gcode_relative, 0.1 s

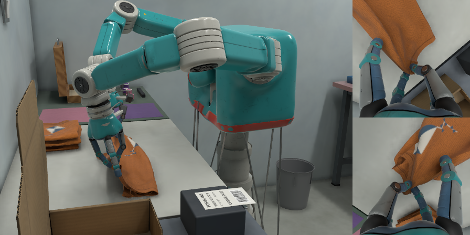R 421 -27 82, -16 0 -99, 99 1 -16, 0, tips 0 -6 124, 76 0 122, 0 8 123, -75 0 122. L 455 299 99, -19 1 -98, -98 -5 19, 0, tips 0 4 123, 75 0 122, 0 -8 126, -75 0 122. Base. Camera 522 1218 484, -23 -93 -28, -97 24 0

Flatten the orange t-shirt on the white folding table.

T1 G91 G1 X1.7 Y0.2 Z-1.5 A0.0 B0.0 C0.0 S0.1
T2 G91 G1 X4.4 Y-0.2 Z-4.6 A-0.1 B-0.5 C-0.5 S0.0
